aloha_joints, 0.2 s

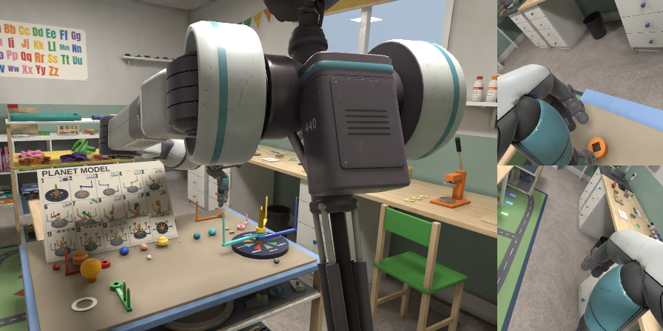R joints 98 54 -62 82 -117 70 -155, 884 -410 351, 1 0 -100, 100 0 1, 119, tips 21 -14 152, 30 130 154, 6 130 155. L joints 96 23 -92 74 52 -49 47, 885 -14 84, 0 0 -100, -95 32 0, 38, tips 22 -29 153, 34 -87 154, 9 -87 154. Torso joints 486. Camera -546 316 536, 94 -29 -20, -29 -96 3
[1.683, 0.400, -1.612, 1.294, 0.903, -0.862, 0.814, 0.32, 0.022, -0.029, 0.153, 0.034, -0.087, 0.154, 0.009, -0.087, 0.154, 1.704, 0.935, -1.083, 1.424, -2.034, 1.227, -2.703, 1.00, 0.021, -0.014, 0.152, 0.030, 0.130, 0.154, 0.006, 0.130, 0.155, 0.486]

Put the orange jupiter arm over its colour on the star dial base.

[1.666, 0.390, -1.613, 1.274, 0.890, -0.847, 0.812, 0.32, 0.021, -0.029, 0.153, 0.034, -0.087, 0.154, 0.009, -0.087, 0.154, 1.704, 0.934, -1.083, 1.423, -2.034, 1.226, -2.704, 1.00, 0.021, -0.014, 0.152, 0.030, 0.130, 0.154, 0.006, 0.130, 0.155, 0.486]
